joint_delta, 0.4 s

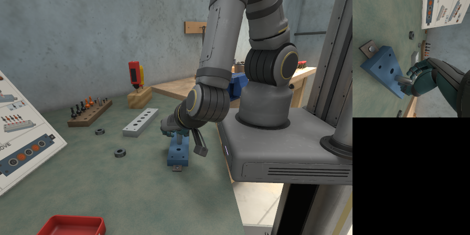R joints -33 20 15 139 115 -68 -80, 306 52 919, -19 -68 -71, 97 -26 0, 28, tips 13 19 104, 20 60 106, 5 59 105. Torso joints 580. Base. Camera 262 509 1167, 10 -91 -39, -100 -9 -4

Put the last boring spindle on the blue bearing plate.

R518416505507530486417501t500500500i500500500m500500500
